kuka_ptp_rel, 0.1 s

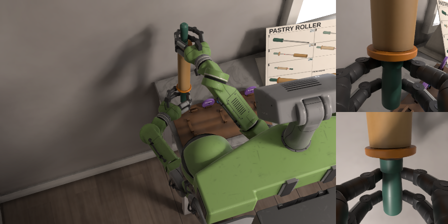R joints -36 11 26 95 -16 -69 -41, 665 68 443, 98 10 -17, -9 99 7, 19, tips 18 -17 146, 18 17 146, -18 19 146, -18 -19 146. L joints 12 -11 50 30 111 -70 6, 614 88 133, 65 -74 -15, -74 -67 9, 22, tips 18 19 145, 18 -19 146, -18 -19 146, -18 19 146. Torso joints 820. Base. Camera -333 400 1710, 48 -12 -87, -30 -95 -3

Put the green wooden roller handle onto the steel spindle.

R: PTP_REL {A1 -0.14, A2 0.39, A3 -0.79, A4 0.92, A5 0.23, A6 -0.59, A7 -0.05}
R: GRIP(5.5)
R: SET_thumb({thumb_x 0.0, thumb_y -12.1, thumb_z 5.5})
R: SET_index({index_x 0.0, index_y 17.5, index_z 10.5})
R: SET_middle({middle_x 0.0, middle_y 17.5, middle_z 9.5})
R: SET_ring({ring_x 0.0, ring_y -17.6, ring_z 9.5})
L: PTP_REL {A1 -0.01, A2 -0.37, A3 1.19, A4 -1.01, A5 0.11, A6 0.01, A7 -0.23}
L: GRIP(7.4)
SET_torso({t1 -1.2})
